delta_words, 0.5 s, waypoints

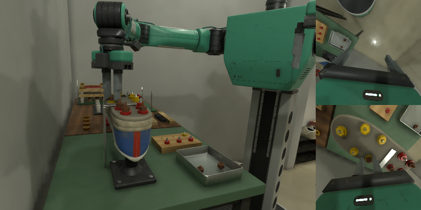R -126 95 548, 0 100 -1, 87 -1 -50, 25. L 348 -10 400, 1 100 0, 69 0 -72, 110. Camera 286, 1 21 98, 100 -4 0

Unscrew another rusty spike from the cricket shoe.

R right 0 cw 63 tipright 1 L right 0 tipaway 0
